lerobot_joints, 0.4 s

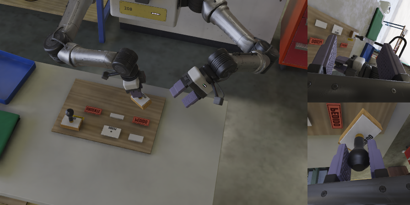R joints 77 8 -66 89 -95 99 -25, 493 76 151, -11 24 -96, -97 -24 5, 29. L joints 78 52 -50 96 95 -68 -112, 609 250 310, 50 -63 -60, 21 -58 79, 65. Torso joints 283. Camera 1462 293 1372, -60 -9 -79, -22 97 5
{"right_j1.pos": 77.0, "right_j2.pos": 7.7, "right_j3.pos": -66.4, "right_j4.pos": 89.1, "right_j5.pos": -94.8, "right_j6.pos": 98.7, "right_j7.pos": -25.0, "right_grip.pos": 31, "left_j1.pos": 77.7, "left_j2.pos": 52.0, "left_j3.pos": -49.7, "left_j4.pos": 96.2, "left_j5.pos": 94.8, "left_j6.pos": -68.5, "left_j7.pos": -112.2, "left_grip.pos": 69, "t1.pos": 283.0}

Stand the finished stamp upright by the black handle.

{"right_j1.pos": 83.6, "right_j2.pos": 6.3, "right_j3.pos": -81.0, "right_j4.pos": 93.3, "right_j5.pos": -95.7, "right_j6.pos": 97.7, "right_j7.pos": -51.9, "right_grip.pos": 0, "left_j1.pos": 78.1, "left_j2.pos": 51.9, "left_j3.pos": -49.6, "left_j4.pos": 95.9, "left_j5.pos": 94.9, "left_j6.pos": -68.8, "left_j7.pos": -112.1, "left_grip.pos": 69, "t1.pos": 279.4}
